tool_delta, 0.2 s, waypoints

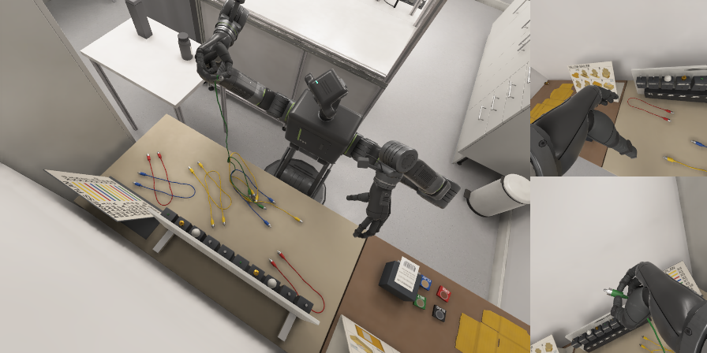R -79 487 512, 32 37 -87, -90 -16 -40, 2, tips 17 34 107, 18 56 109, 6 45 63, -10 43 56, -22 42 51. L 342 717 229, -28 96 -2, -7 0 100, 96, tips 15 12 123, 21 -106 124, 4 -106 125, -13 -107 122, -28 -104 102. Base. Camera 1105, 8 89 44, 100 -9 0

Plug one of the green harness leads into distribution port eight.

R453509496497499507498t502518490i505480484m500500500r500499500l500500500 L500500500500500500500 B500500500
